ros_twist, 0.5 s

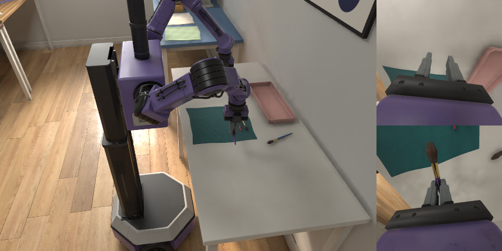R 408 -167 96, -1 -1 -100, 99 -13 0, 11. L 462 273 97, 0 0 -100, 100 -2 0, 38. Base. Camera 105 -1050 893, 9 76 -64, 99 -13 -1

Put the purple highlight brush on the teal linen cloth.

right_twist: {linear: {x: 0.073, y: 0.251, z: -0.051}, angular: {x: 0.00, y: 0.00, z: 0.16}}
right_gripper: {position: 0.000}
left_twist: {linear: {x: 0.000, y: 0.000, z: 0.000}, angular: {x: 0.00, y: 0.00, z: 0.00}}
left_gripper: {position: 0.038}
cmd_vel: {linear: {x: 0.000, y: 0.000}, angular: {z: 0.000}}
